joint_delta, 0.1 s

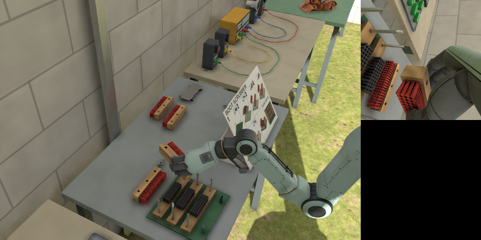R joints -16 7 127 6 -75 -68, 626 148 1004, 71 -29 -64, 38 92 1, 50, tips 20 22 149, 27 90 150, 5 91 150, -16 82 145. Torso joints 638. Base. Camera 199 940 1942, 38 -68 -63, -87 -50 1

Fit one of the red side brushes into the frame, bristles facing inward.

R453496514526476495485t502529493i499481496m500489497r500499500 B500500500
